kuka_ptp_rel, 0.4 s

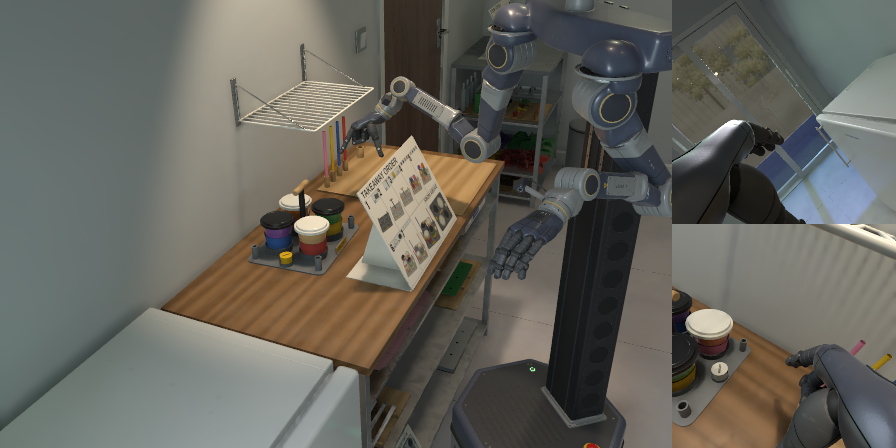R joints 67 21 -12 89 35 -79 -14, 420 -507 193, 20 28 -94, 86 -52 3, 81, tips 11 -19 120, 21 110 123, 6 45 62, -10 43 56, -22 42 51. L joints -8 -32 36 135 2 -42 17, 360 388 287, 43 25 -87, -75 -43 -50, 96, tips 15 12 123, 21 -106 124, 4 -106 125, -13 -107 122, -28 -104 102. Torso joints 726. Base. Camera 906 1380 1009, -18 -86 -48, -97 23 -5

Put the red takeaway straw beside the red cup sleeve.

R: PTP_REL {A1 6.31, A2 7.81, A3 5.00, A4 -10.05, A5 4.48, A6 -1.57, A7 -2.99}
R: GRIP(81.2)
L: PTP_REL {A1 -0.01, A2 0.00, A3 0.01, A4 0.05, A5 0.00, A6 -0.05, A7 0.00}
